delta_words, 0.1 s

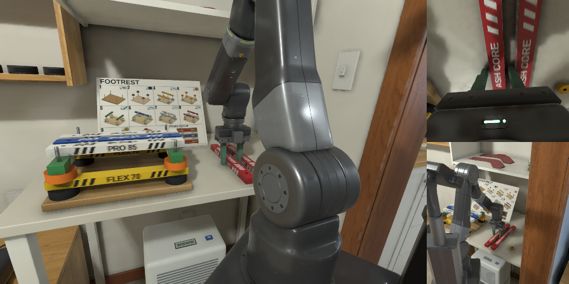R 71 272 653, 0 100 0, 94 0 34, 46. Base. Camera 286, 1 30 95, 100 -4 0

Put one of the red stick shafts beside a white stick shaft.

R up 1 tipaway 0 close 40 B500500500
